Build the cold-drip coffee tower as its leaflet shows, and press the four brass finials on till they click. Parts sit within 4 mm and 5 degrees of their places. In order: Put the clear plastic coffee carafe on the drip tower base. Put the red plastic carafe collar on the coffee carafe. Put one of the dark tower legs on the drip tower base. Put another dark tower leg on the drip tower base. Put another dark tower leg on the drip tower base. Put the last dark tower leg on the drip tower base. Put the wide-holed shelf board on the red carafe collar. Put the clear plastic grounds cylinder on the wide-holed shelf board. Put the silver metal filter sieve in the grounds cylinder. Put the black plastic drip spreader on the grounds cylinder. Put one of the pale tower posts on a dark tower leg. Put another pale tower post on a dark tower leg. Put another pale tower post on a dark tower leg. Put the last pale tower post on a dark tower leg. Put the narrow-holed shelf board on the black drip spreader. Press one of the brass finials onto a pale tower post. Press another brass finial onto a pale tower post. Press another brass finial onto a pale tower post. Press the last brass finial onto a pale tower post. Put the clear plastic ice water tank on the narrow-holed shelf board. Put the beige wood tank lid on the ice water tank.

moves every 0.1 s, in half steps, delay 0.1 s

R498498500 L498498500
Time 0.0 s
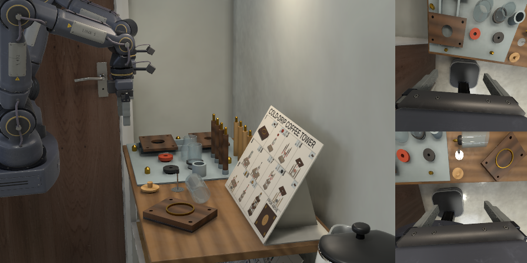C516 R441618679500600500525500403110e378530644 L436617761500600500525500403110e365532783

B501497500
B504489499
B508479497
B512468496
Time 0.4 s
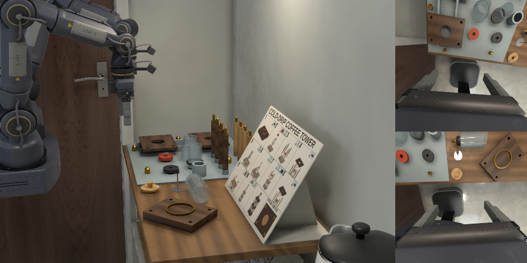C516 R443617677500600500524500403110e379530642 L437617759500600500525500403110e366532781

B515459495
B517451494
R498500498 B519445493
B521441493
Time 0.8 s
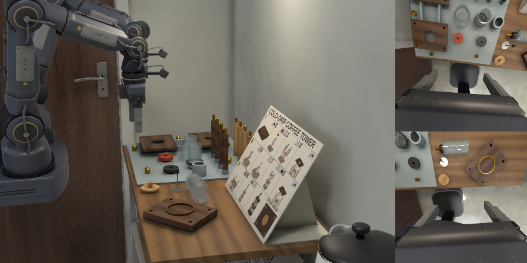C516 R454618658500600500523500403110e388530627 L449617741500600500523500403110e377532766

B523438493
L498500500 B523437493
B522439493
B520442493
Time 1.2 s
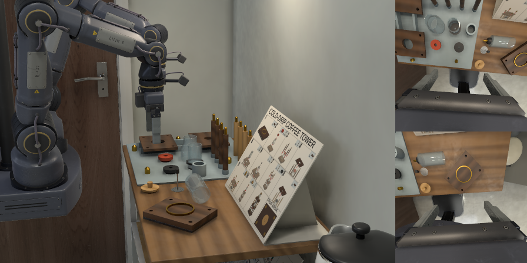C516 R468618632500600500521500402110e402530602 L466617714500600500521500402110e394532742

B518449493
B517455494
B513465496
B510473497
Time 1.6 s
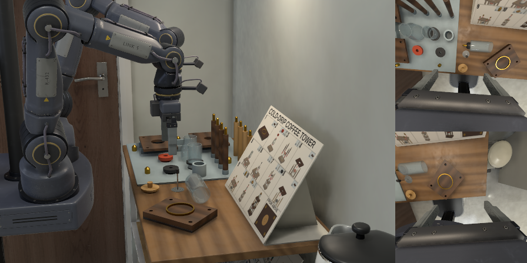C516 R479618611500600500519500402110e413530581 L479617693500600500519500402110e408532721

B505484498
hold
hold
hold
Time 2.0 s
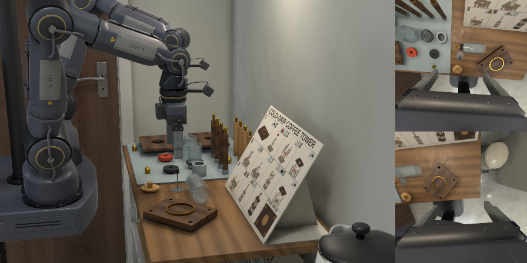C516 R482618605500600500518500402110e416530573 L482617687500600500519500402110e412532713

hold
hold
hold
hold
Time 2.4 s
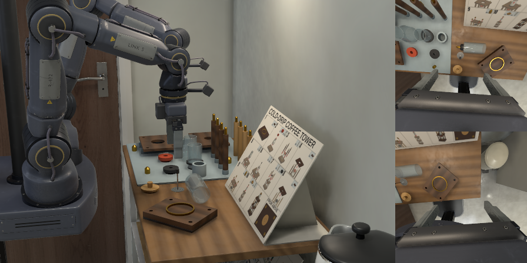C516 R482618605500600500518500402110e416530574 L482617687500600500519500402110e413532713

R486490490500502500500 L500502518500500500495
R474478474500504500500 L504508540500500500482
R458466458500506500500 L505514566500502500500
R445456443500510500500 L507518586500504500469
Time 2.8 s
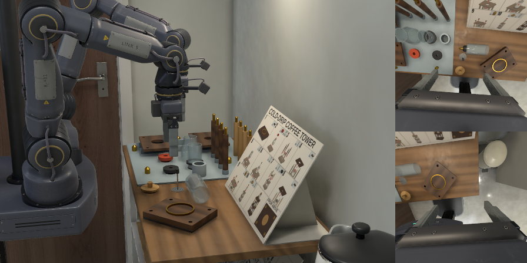C516 R479615601500600500516500401110e413530572 L482618693500600500518500402103e412532715

R435452433500514500500 L511520598500504500500
R433454433500514500500 L511518598500504498485
R433462431498514500500 L511520600500504498500
R435470431498514500500 L511520604500504500500
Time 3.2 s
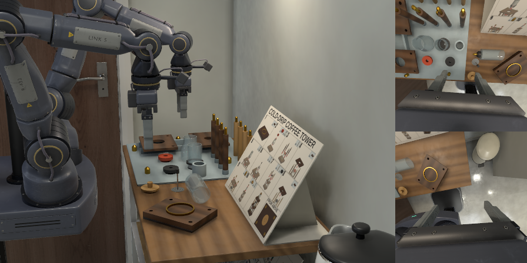C516 R465605588501600501507501400110e393532567 L485623714500600500515500401067e413534720

R443486441500510502500 L513522604500506500500
R454504454500508502500 L513524600
R470520470498506502500 L511528600502504498500
R482528484498504500500 L509532596502506500500
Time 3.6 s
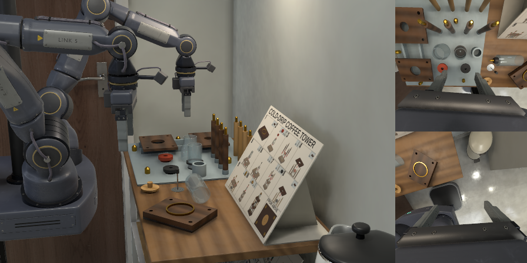C516 R454604576500600500499500400110e378536565 L488628736500600499512499401067e416537726

R492524494500502500500 L511544588
R496514498 L509556578500504500500
R498506500 L505566556
L502566532502502498500
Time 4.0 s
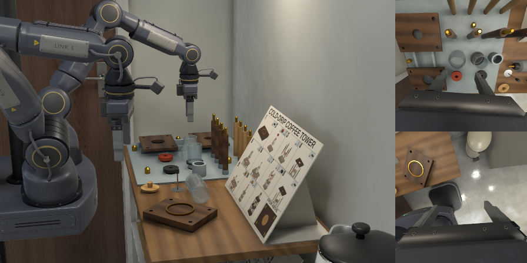C516 R453608575500600500498500400110e377536566 L490639754499600499508499400067e423544733

R498500498 L500558514
L498540504
L498524500
L498514500
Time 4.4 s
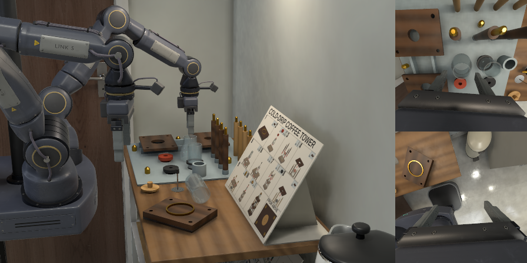C516 R453609575500600500498500400110e377536566 L491650757500600500508500400067e428549736

L498506500
hold
L498498498
hold
hold
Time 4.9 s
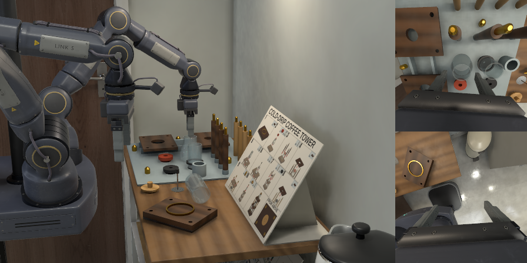C516 R453609575500600500498500400110e377536566 L491652757500600500508500400067e429549736

hold
R496498500
L498496500
hold
hold
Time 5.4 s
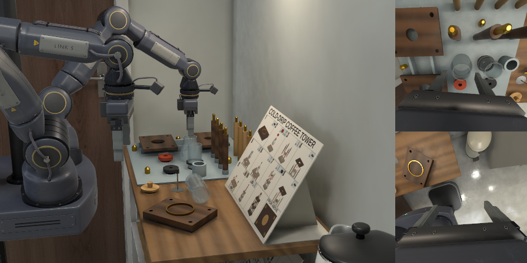C516 R453608575500600500498500400110e376536566 L491651757500600500508500400067e429549736

hold
L498514498498500500500
L496530498
L496534500
L498530500
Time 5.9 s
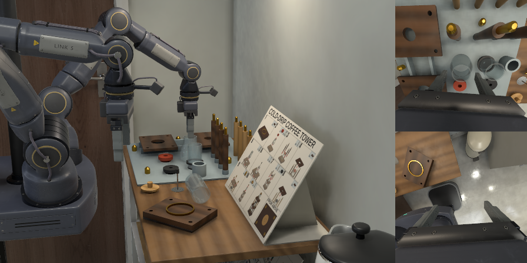C516 R453608575500600500498500400110e376536566 L490654757500600500508500400067e430550737

L498520500
L498512500
hold
hold
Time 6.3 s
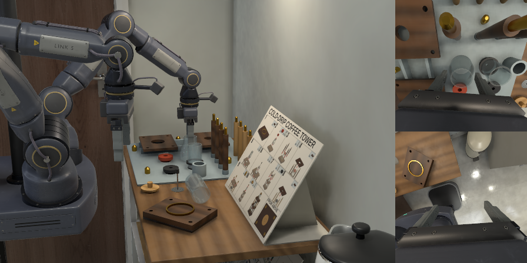C516 R453608575500600500498500400110e376536566 L490659757500600500508500400067e432553737

L498498500500500500472
hold
hold
hold
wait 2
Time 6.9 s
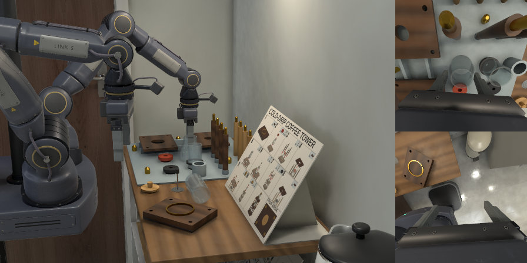C516 R453608575500600500498500400110e376536566 L490660757500600499508500400055e432553737

hold
hold
L498496498
L498478498
L498454498
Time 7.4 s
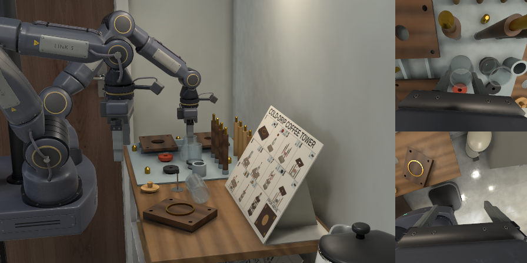C516 R453608575500600500498500400110e376536566 L490659757500600499508500400049e432553737

L498426494
L498406488500502500500
L498398474500504500500
L496400460
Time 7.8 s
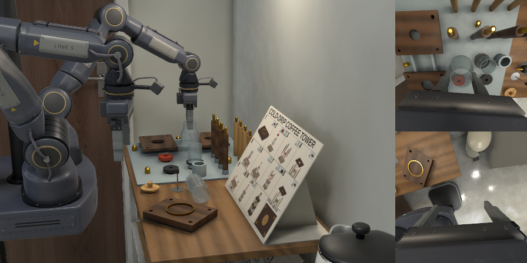C516 R453608575500600500498500400110e376536566 L490642755500600500507500400049e426547735

L497408442500502500500
L495418428500502500500
L493432412500504500500
L493448404
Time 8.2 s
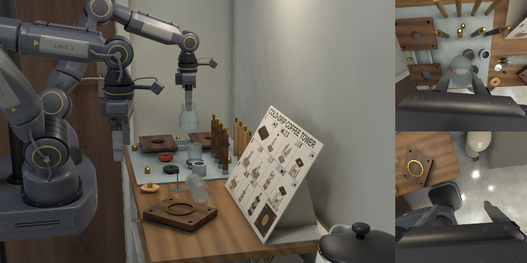C516 R453608575500600500498500400110e376536566 L490624742500600500505500400049e418539729

L493462398500504500500
L493474394
L493484394498504500500
L493492392
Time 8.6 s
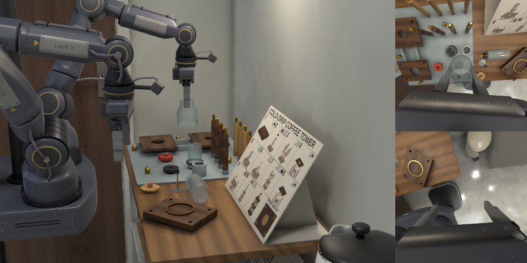C516 R453608575500600500498500400110e377536566 L488616719500600500502500400049e414535723

L493500392500504500500
L493508392500504500500
L493514392
L493516394498504500500
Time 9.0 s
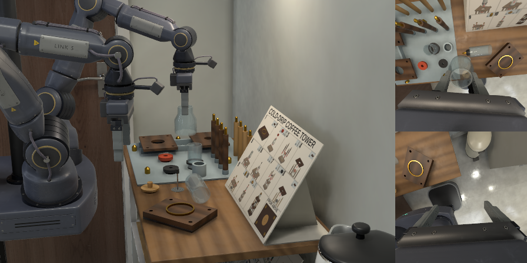C516 R453609575500600500498500400110e377536566 L487617695500600500500500400049e415534717

L493520396
L491526394500504500500
L493532396500504500500
L493534398
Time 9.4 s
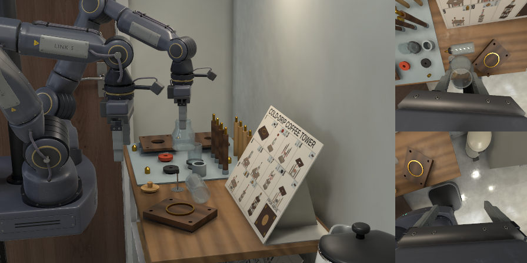C516 R453609575500600500498500400110e377536566 L486623672500600500497500400049e421535708

L493538400498502500500
L493544400498504500500
L493550406
L493556410500502498500
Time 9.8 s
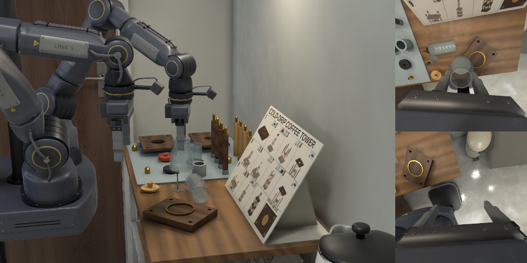C516 R453609574500600500498500400110e377536566 L485632650499600500495500400049e429538696

L495558426500502498500
L495560440
L496552466498502500500
L498542488
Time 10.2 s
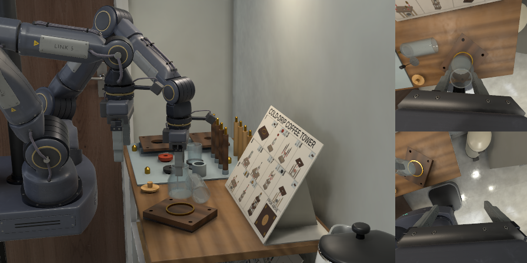C516 R453609574500600500498500400110e376536566 L484645635500600500494500400049e436545683

L498526500
L498514502
hold
L496502502
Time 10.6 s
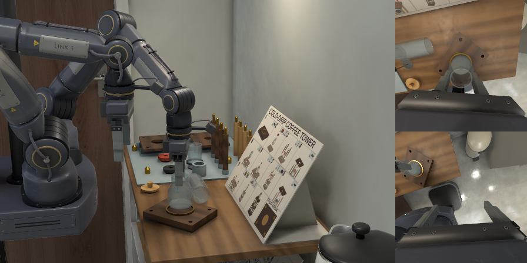C516 R453609574500600500498500400110e376536566 L485651634500600499493499400049e438548680

hold
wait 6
L498500504
L498504504
L498506504
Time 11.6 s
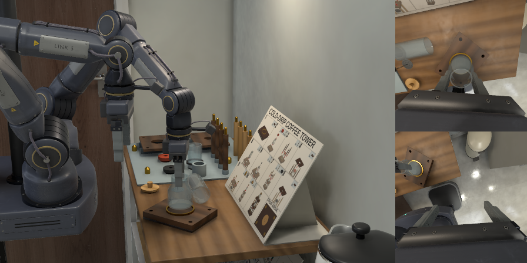C516 R453609574500600500498500400110e377536566 L484651634500600499493499400049e439548680

L496506502502500500500
L496506502
L498506502
L498506502
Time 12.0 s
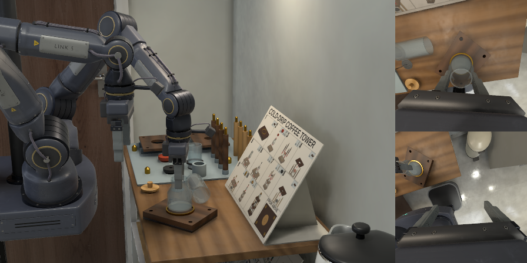C516 R453609574500600500498500400110e377536566 L484653635500600500493500400049e439549679

L498504502
L498504502
L498506502
L498506502
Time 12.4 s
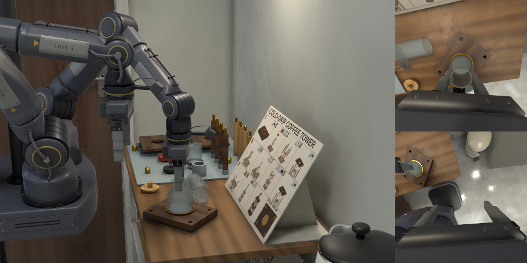C516 R453609574500600500498500400110e377536566 L484654635500600500493500400049e440549679

hold
hold
L498498502
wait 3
L498498502500500500514
hold
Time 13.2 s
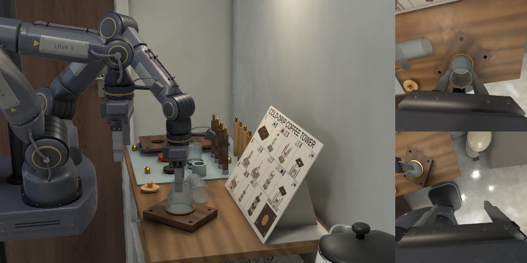C516 R453609574500600500498500400110e377536566 L484655635500600500493500400049e440550679

hold
hold
L498492500
L498474500
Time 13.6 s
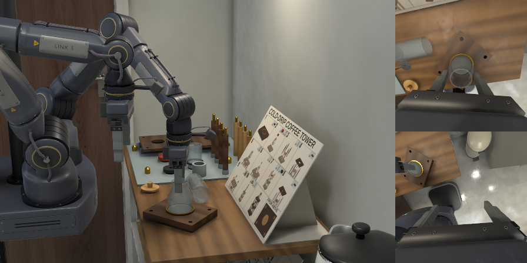C516 R453609574500600500498500400110e377536566 L484655635499600500493500400063e440550679

L496458504
L496448508
L494446522500502500504
L492452552500506500500
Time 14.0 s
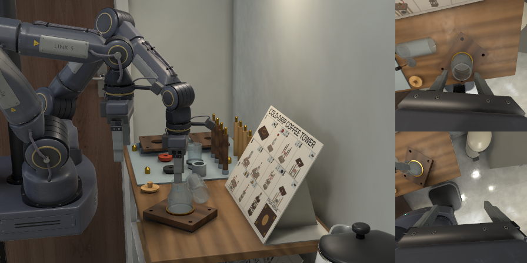C516 R453609574500600500498500400110e376536566 L484646636500600500493500400063e437546681

L489464580500508500503
L485474598500510500500
L483486606500512500504
L483494610500514500500
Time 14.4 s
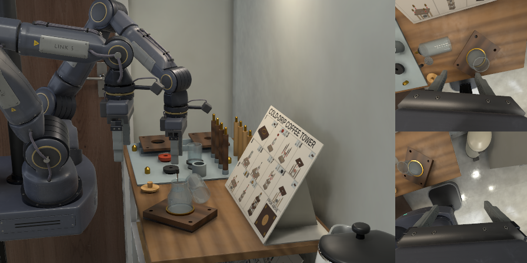C516 R453609574500600500498500400110e377536566 L482639653500600500487500401066e431540693

L483498610500514500503
L485502606500514500500
L485506610500514500500
L483510608500514500500
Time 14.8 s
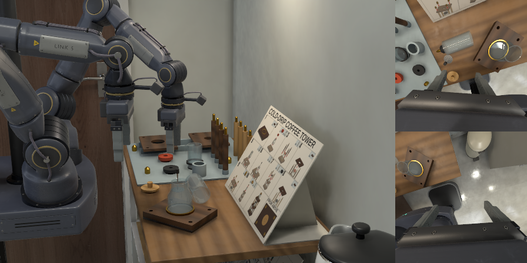C516 R453609574500600500498500400110e377536566 L479639676500600500476500403069e424536708

L483512610502516500500
L483512606502516500500
L483516606500516500504
L485518604500516500500
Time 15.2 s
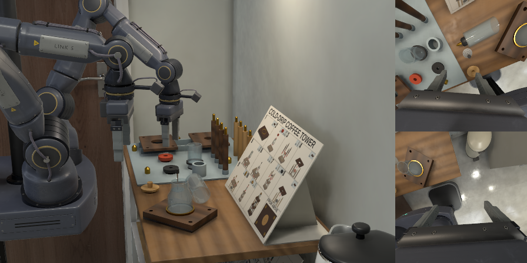C516 R453609575500600500498500400110e377536566 L475642700500600500465500406069e418535719

L485520606502516500500
L483524606502514500500
L483526602500514500497
L485530604500514500500
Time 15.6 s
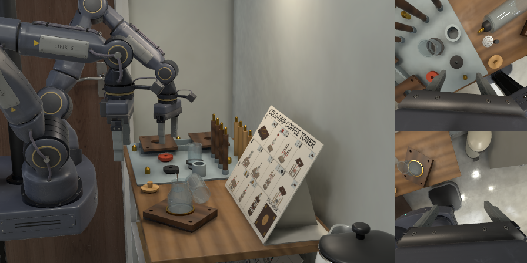C516 R453608575500600500498500400110e377536566 L472647723500600500454500411073e414537728

L485532600500512500500
L485540600500512500507
L487544594502512498500
L487552576502510498500
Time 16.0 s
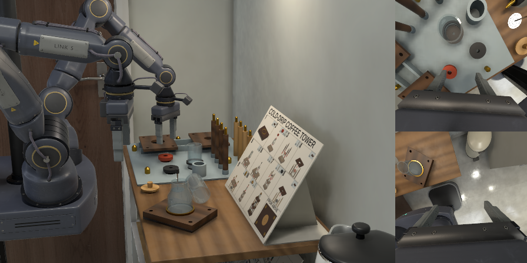C516 R453608575500600500498500400110e376536566 L469655744500600499446499416070e414541736

L489552556500506500500
L494548530500504500500
L498536510
L498522500
